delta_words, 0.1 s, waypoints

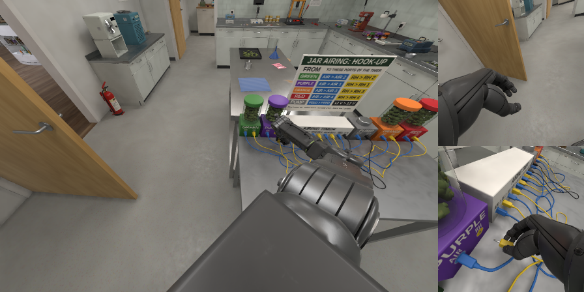R 352 614 599, -18 91 38, 98 21 -4, 8, tips 12 30 104, 21 49 106, 6 51 105, -8 36 47, -18 35 43. L -488 521 -137, 25 93 27, 73 0 -68, 21, tips 12 -22 105, 20 -56 106, 5 -56 105, -8 -34 56, -18 -33 50. Base. Head -42 48. Camera 661, 0 74 67, 100 0 0

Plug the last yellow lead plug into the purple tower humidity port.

R down 1 away 3 tipaway 0 close 8t504519492i497488495m498490495r500500500l500500500 L near 1 ccw 1 close 1t500500500i499499500m500500500r500500499l500500498 B500500500 E502500
